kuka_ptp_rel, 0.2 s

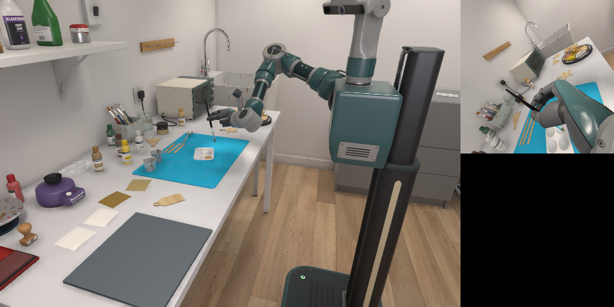R joints 110 32 -132 123 -150 109 35, 575 -179 168, 96 -1 -28, -1 -100 -2, 4, tips 14 37 124, 23 56 125, 6 56 125, -10 43 56, -22 42 51. Torso joints 556. Base. Camera 146 957 554, 26 -87 -41, -96 -29 1

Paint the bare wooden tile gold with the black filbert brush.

PTP_REL {A1 3.10, A2 7.83, A3 -2.43, A4 1.62, A5 2.21, A6 -1.04, A7 -1.08}
GRIP(0.0)
